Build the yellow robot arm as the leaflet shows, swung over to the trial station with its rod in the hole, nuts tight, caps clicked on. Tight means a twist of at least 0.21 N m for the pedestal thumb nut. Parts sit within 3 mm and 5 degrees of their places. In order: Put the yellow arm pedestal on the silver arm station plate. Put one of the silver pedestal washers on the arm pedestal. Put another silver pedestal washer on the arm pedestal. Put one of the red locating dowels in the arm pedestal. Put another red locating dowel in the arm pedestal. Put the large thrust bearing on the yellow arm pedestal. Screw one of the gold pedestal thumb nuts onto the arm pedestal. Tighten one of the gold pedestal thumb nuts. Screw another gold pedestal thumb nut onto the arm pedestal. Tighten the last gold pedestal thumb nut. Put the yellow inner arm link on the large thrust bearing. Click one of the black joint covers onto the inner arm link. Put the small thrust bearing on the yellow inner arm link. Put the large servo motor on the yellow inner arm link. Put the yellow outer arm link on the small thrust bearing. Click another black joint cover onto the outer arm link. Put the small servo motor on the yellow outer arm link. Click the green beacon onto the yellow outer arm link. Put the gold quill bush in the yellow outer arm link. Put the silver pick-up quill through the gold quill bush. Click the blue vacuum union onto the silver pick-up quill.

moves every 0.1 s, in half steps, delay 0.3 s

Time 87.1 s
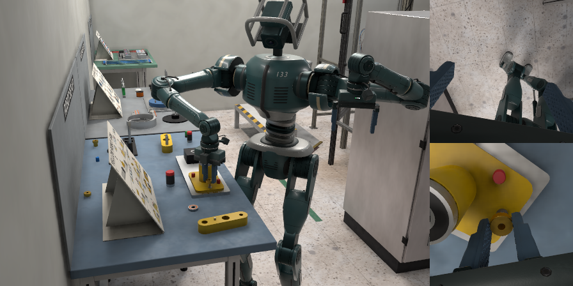C519 R501672620500600501586500450026e451594673 L617606581499600499402500518110e677584612

hold
hold
R500502500500530500500
R500502500500562500500
R500502500500586500500e500502500
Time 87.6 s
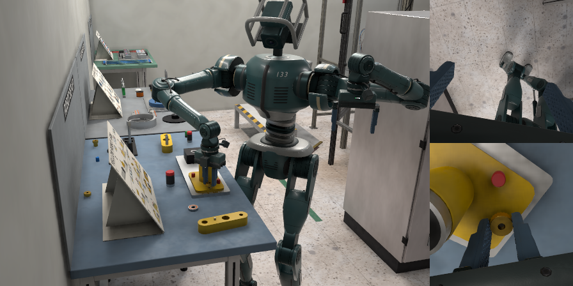C519 R501675620500600500586500450026e452595672 L617606581499600499402499518110e677584612

R500502500500602500500
R500502500500610500500
R498502500500612500500
R498502500500612500500
R498502500500610500500
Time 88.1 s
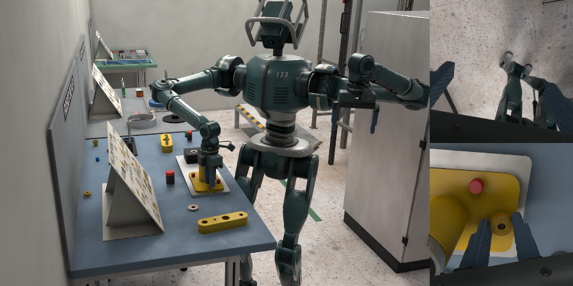C519 R501675620500600500544500410026e452596672 L617606581499600499402499518110e677584612

R498502500500610500500
R498502500500612500500e500508502
R498502500500610500500
R498502500500610500500
R498502500500610500500
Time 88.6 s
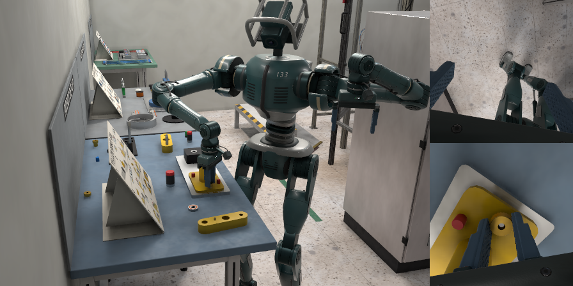C519 R501675620500600501446500416026e451599673 L617606581499600499402499518110e677584612

R498502502500612500500
R500502502500612500500
R500502502500610502500e500508502
R500502502500610500500
R500502502500610500500
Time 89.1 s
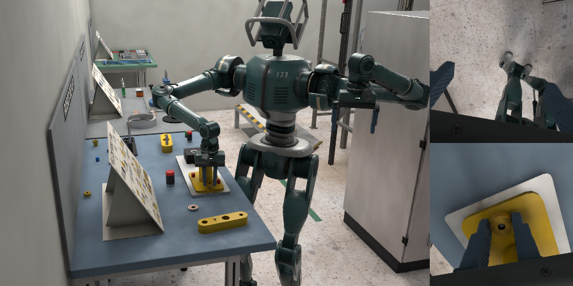C519 R501675620500600501400500503026e451603675 L617606581499600499402499518110e677584612

R500502502500610500500
R500502502500610500500
R502502500500612500500
R502502500500608500500e502510502
R502502500500594500500
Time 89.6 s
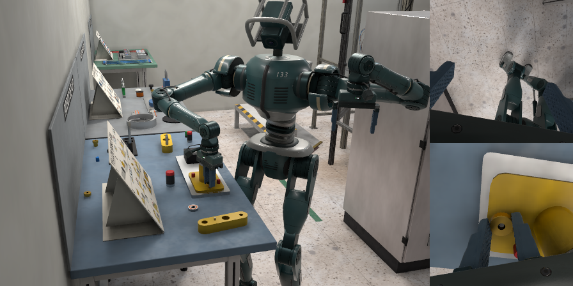C519 R501675620500600500451500587026e451606676 L617606581499600499402499518110e677585612

R502502500500574500500
R502502500500544500500
hold
hold
hold
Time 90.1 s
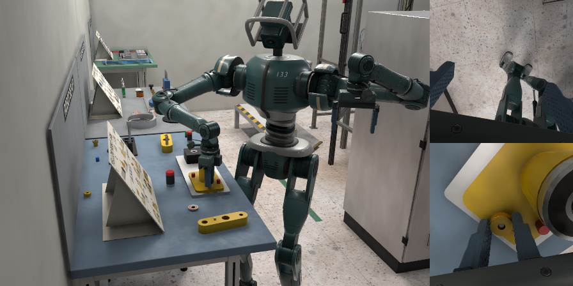C519 R501675620500600501538499593026e452609677 L617606582499600499402500518110e677584612

R502502500500500500510
hold
hold
hold
R500500498500482500500
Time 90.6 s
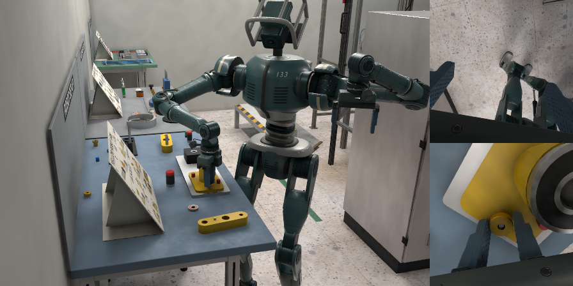C519 R501675620500600501545499589033e452610677 L617606581499600499402500518110e677584612

R500500498500456500500
R500498500500428500500
R500498500500406500500
R500500500500396500500
R500500500500392500500e498480494
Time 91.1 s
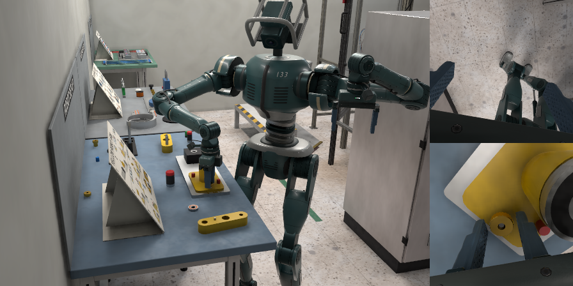C519 R501675620500600501524499597036e452609676 L617606581499600499402499518110e677584612

R500500500500392500500
R500500500500392500500
R500500500500392500500
R500500500502392500500
R500500500502390500500
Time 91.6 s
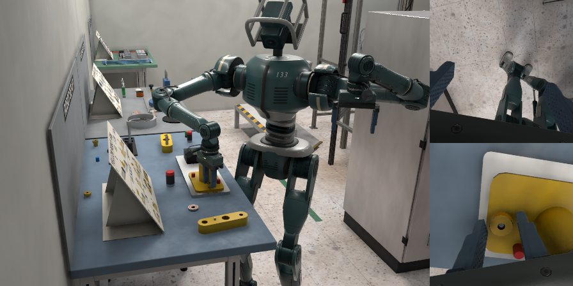C519 R501675620499600500433499574036e451605675 L617606581499600499402499518110e677585612

R500500500500390500500
R500500500500392500500e498484498
R500500500500392500500
R500500500500392500500
R500500500502392500500
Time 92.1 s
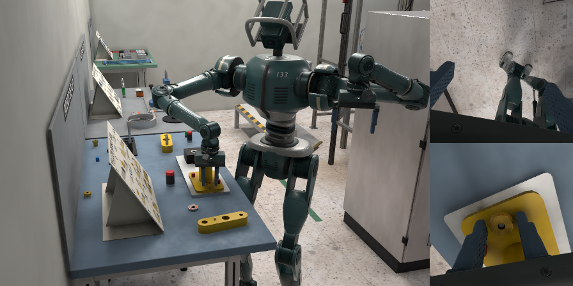C519 R501675620499600500402499482036e451602674 L617606581499600499402499518110e677584612

R498500500502392500500
R498500500500392500500e500482496
R500500500500390500500
R502498500500390500500
R500498500502392500500
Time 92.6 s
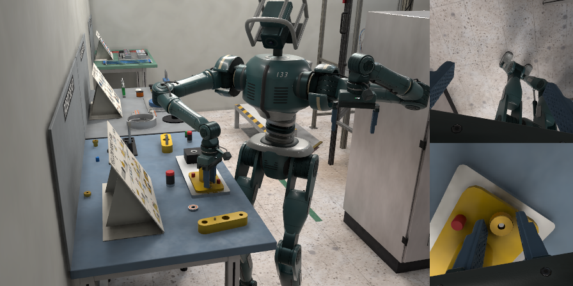C519 R501675620499600501462500408036e452599673 L617606581499600499402500518110e677584612

R500500500502392500500
R500502500500392500500
R500500500500392500500
R500500500500390500500
R500500500502390500500
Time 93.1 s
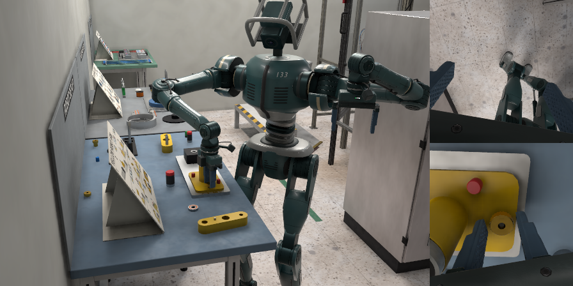C519 R501675620499600501558501419036e452596672 L617606581499600499402499518110e677585612

R500500500502400500500e502488496
R500500500500416500500
R500500500500440500500
R500500500500472500500
hold
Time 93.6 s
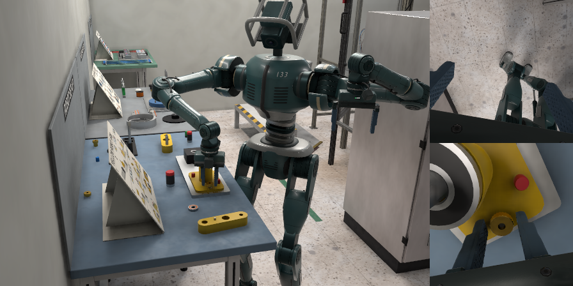C519 R501675620500600501600500501036e452594672 L617606581499600499402500518110e677584612

hold
hold
R498500500500500500464
hold
R500500500
hold
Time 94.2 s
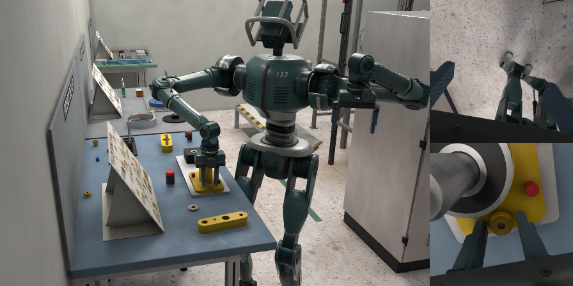C519 R501675620500600500598500520036e452593671 L617606581499600499402500518110e677584612

R500500500500516500500
R500500500500544500500
R498500500500572500500
R498500500500594500500
R498500500500606500500e500502500
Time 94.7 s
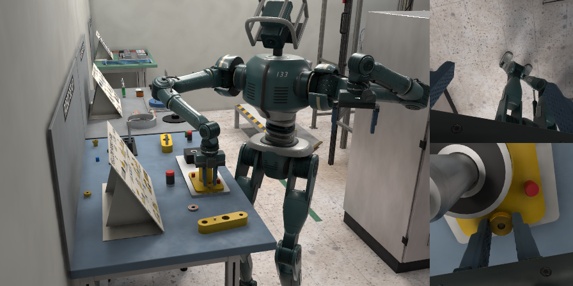C519 R501675620500600500599500516026e452593672 L617606581499600499402499518110e677584612

R498500500500610500500
R498500500500608500500
R498500500500608500500
R498500500500610500500
R498500500500610500500
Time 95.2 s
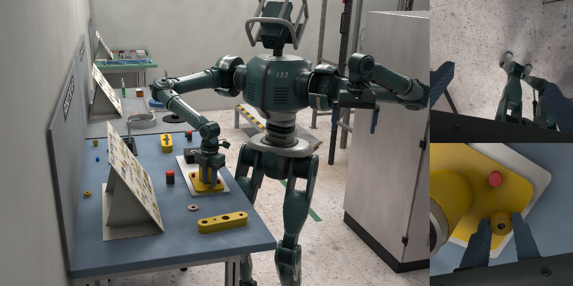C519 R501675620500600500577500437026e452595672 L617606581499600499402499518110e677585612

R498500500500610500500
R498500500500610500500
R498500500500610500500e500506502
R498500500500610500500
R498500500500610502500
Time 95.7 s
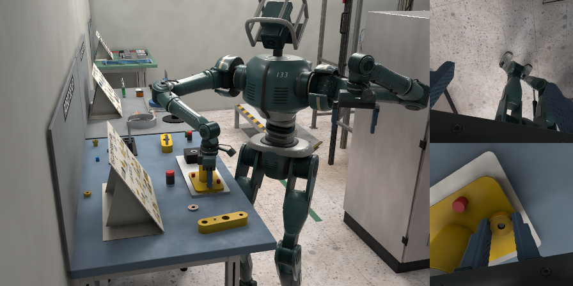C519 R501675620500600501487501401026e451598673 L617606581499600499402499518110e677585612

R500500500500610502500
R500500500500608500500
R500500500498608500500
R498500500498610502500e498506504
R500500500500608502500
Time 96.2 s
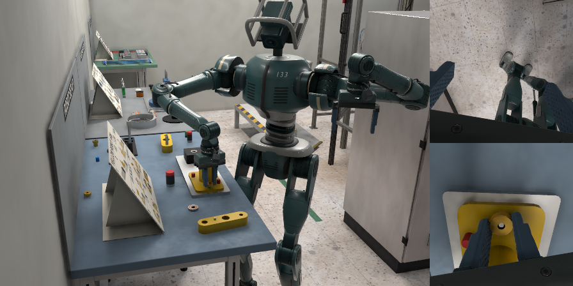C519 R501675620500600501409500459026e451601674 L617606581499600499402500518110e677584612

R500500500500608502500
R500500500500608502500
R500500500500610502500
R500500500500610500500
R500500500500608500500
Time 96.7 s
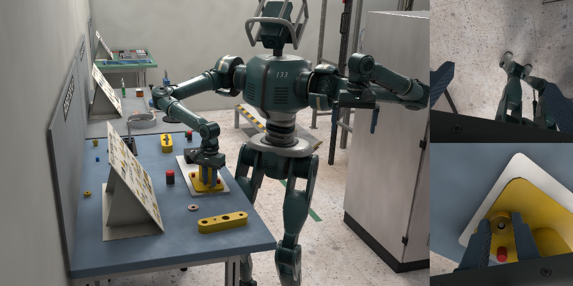C519 R501675620500600501417500555026e451604675 L617606581499600499402499518110e677584612

R500500500500610500500e502510502
R500500500500602500500
R500500500500586500500
R500500500500558502500
R500500500500528502500
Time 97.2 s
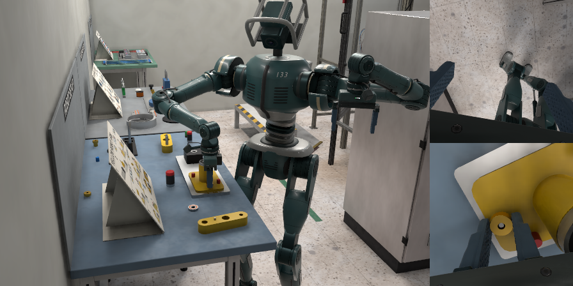C519 R501675620500600500503500600026e452608676 L617606581499600499402499518110e677584612

R500500500500508500500
hold
hold
R500500500500498500510
hold
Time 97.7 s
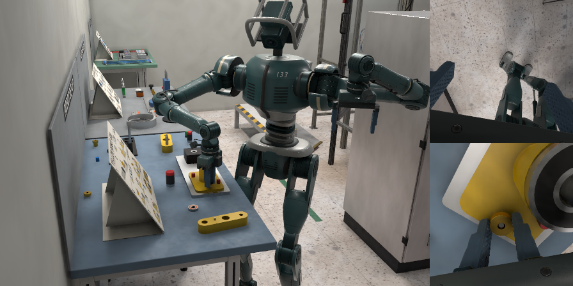C519 R501675620500600501547500588026e452610677 L617606581499600499402500518110e677584612

hold
hold
R500500500500486500500
R500500500500458500500
R500500500500430500500
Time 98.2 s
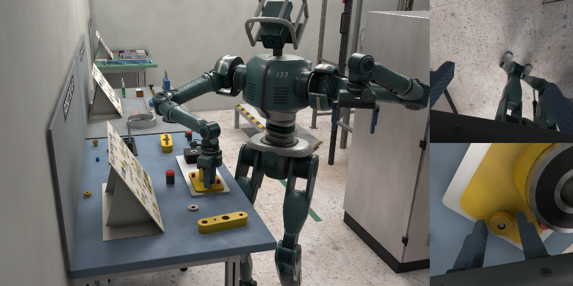C519 R501675620500600501546500589036e452610677 L617606581499600499402500518110e677584612

R500500500500408500500
R500500500500398500500e498480494
R500500500500394500500
R500500500502392500500
R500500500502392500500
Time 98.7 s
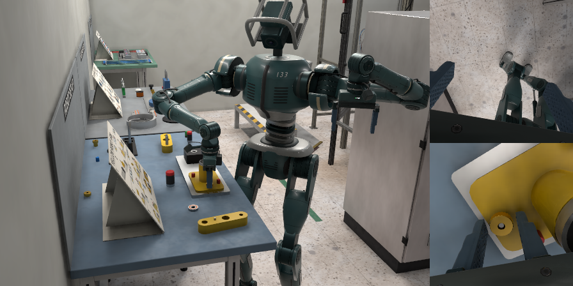C519 R501675620500600500491500600036e452608676 L617606581499600499402500518110e677584612

R500498500500394500500
R500500500500394500500
R500500500500394500500
R500500500500394500500e500480494
R500500500502394500500
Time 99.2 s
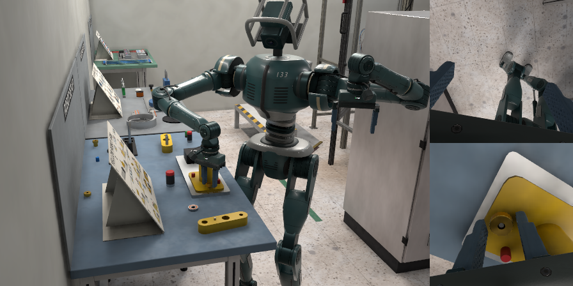C519 R501675620499600500412499547036e451604675 L617606581499600499402499518110e677584612

R500500500502394500500
R500500500500394498500
R498500500500394498500
R498500500500392500500
R500500500500394500500
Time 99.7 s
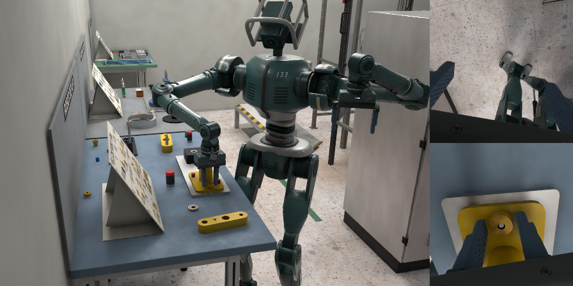C519 R501675620499600501412500452036e452600673 L617606581499600499402499518110e677584612

R502498500500394500500
R500500500500392500500e502484494
R500500500500392500500
R500500500500394500500
R500500500500394500500
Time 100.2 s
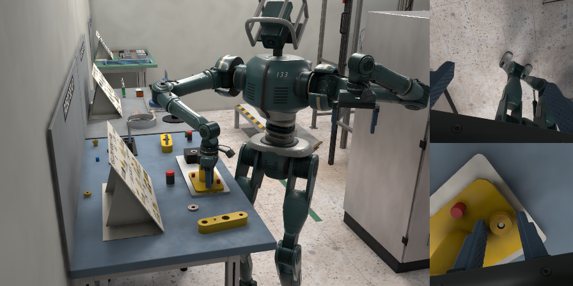C519 R501675620500600500492500400036e451598673 L617606581499600499402500518110e677584612

R500500500500394500500
R500500500500394500500
R500500500500394500500
R500500500500402502500
R500500500500416502500e504490494
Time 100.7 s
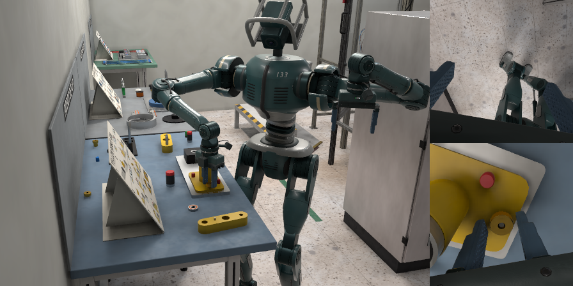C519 R501675620500600500579500439036e452595672 L617606581499600499402499518110e677585612

R500500500500442500500
R500500500500474500500
R498500500
hold
R500500500500500500500
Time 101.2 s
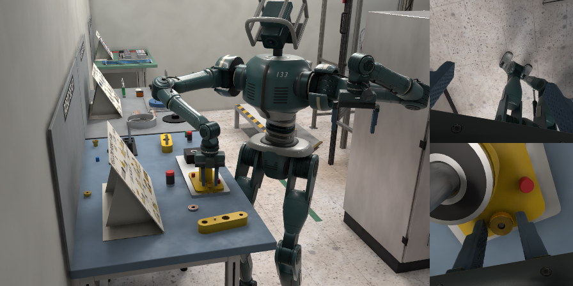C519 R501675620500600500600500507036e452593672 L617606581499600499402500518110e677584612

R500500500
hold
R500500500500500500464
hold
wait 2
R498500500500516500500
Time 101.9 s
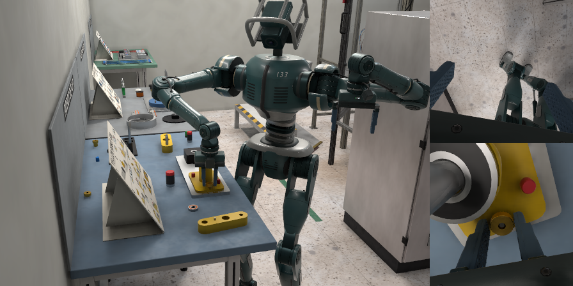C519 R501675620500600500600500508028e452593672 L617606581499600499402499518110e677584612

R498500500500544500500
R498500500500570500500
R498500500500592500500
R498500500500604500500e502502498
R498500500500606500500
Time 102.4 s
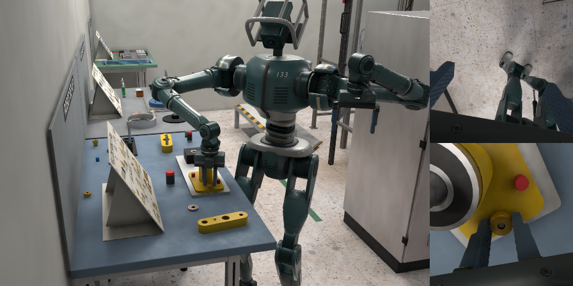C519 R501675620500600500599500487026e452594672 L617606581499600499402499518110e677584612

R498500500500608500500
R498500500500608500500
R498500500500606500500
R498500500500608500500
R498500500498608500500
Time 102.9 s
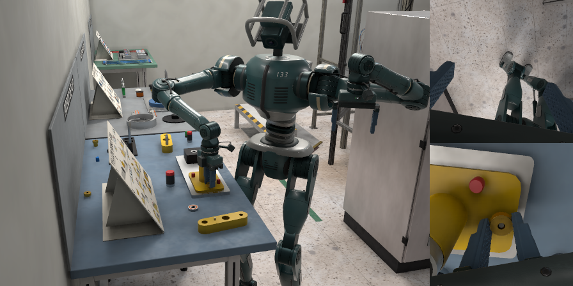C519 R501675620500600501547501412026e452595672 L617606581499600499402499518110e677584612

R498500500498608500500
R498500500498606500500e498506504
R498500500500606500500
R498500500500606500500
R498500500500608500500
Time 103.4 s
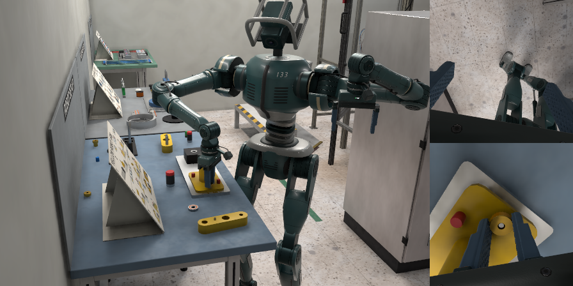C519 R501675620500600501452501412026e452599673 L617606581499600499402499518110e677584612

R498500500500608500500
R498500500500606502500
R498500500500606502500e500506502
R498500500500606502500
R498500500500606502500
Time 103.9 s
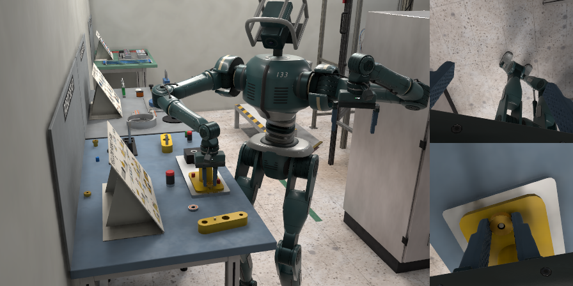C519 R501675620500600501400500492026e451602674 L617606581499600499402499518110e677584612

R498500500500608502500
R498500500500608502500
R498500500500606502500
R500500500500606502500e502508500
R498500500500606502500
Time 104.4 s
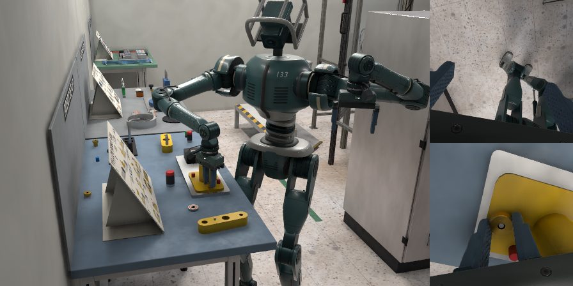C519 R501675620500600501439500579026e451605675 L617606581499600499402499518110e677584612

R498500500500598502500
R498500500500584500500
R498500500500558500500
R498500500500526500500
hold
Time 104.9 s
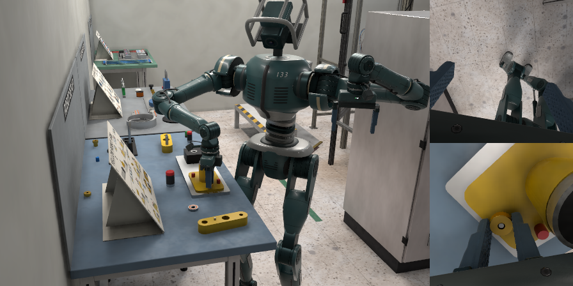C519 R501675620500600500528500596026e452609676 L617606581499600499402499518110e677584612

hold
R498500500500500500510
hold
hold
hold
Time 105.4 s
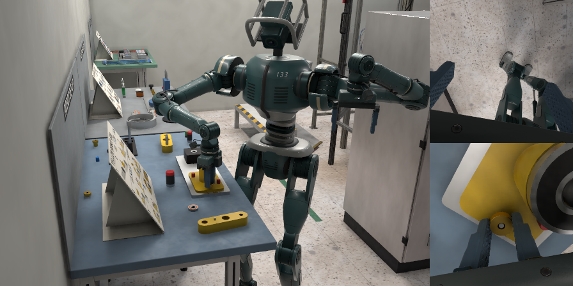C519 R501675620500600500546500589027e452610677 L617606581499600499402499518110e677584612

R502500500500494500500
R502500500500470500500
R502500500500440500500
R502500500500414500500
R500500500500400500500e500482492
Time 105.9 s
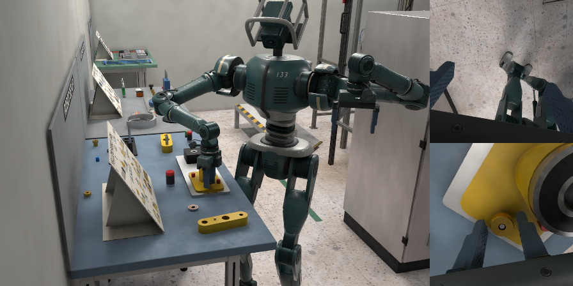C519 R501675620500600500542500591036e452610677 L617606581499600499402500518110e677584612

R500498500500392500500
R500500500500390500500
R500500500500390500500
R500500500500390500500
R500500500500390500500e500482494
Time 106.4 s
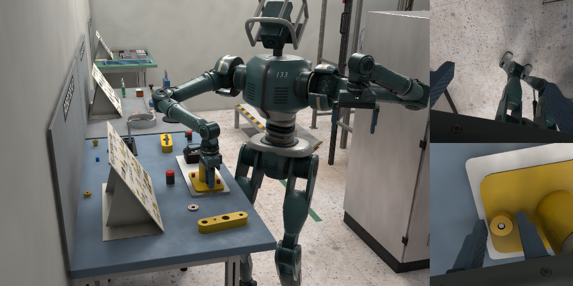C519 R501675620500600500459500591036e452606676 L617606581499600499402500518110e677584612

R500500500500392500500
R500500500500390500500
R500500500500392500500
R500500500500392500500
R500500500500390500500
